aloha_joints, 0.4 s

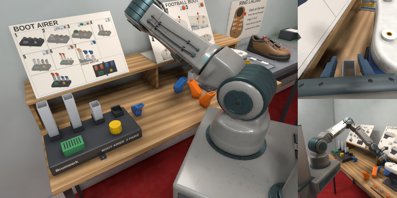R joints 12 63 -51 108 12 -4 55, 358 -528 120, -12 -77 -63, -99 15 0, 50. Torso joints 577. Base. Camera 80 495 603, 41 -72 -56, -88 -46 -5
[0.212, 1.094, -0.894, 1.884, 0.213, -0.064, 0.956, 0.46, 0.577, 0.000, 0.000, 0.000]

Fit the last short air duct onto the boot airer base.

[0.200, 1.141, -0.897, 1.875, 0.254, -0.052, 0.990, 0.46, 0.577, 0.000, 0.000, 0.000]
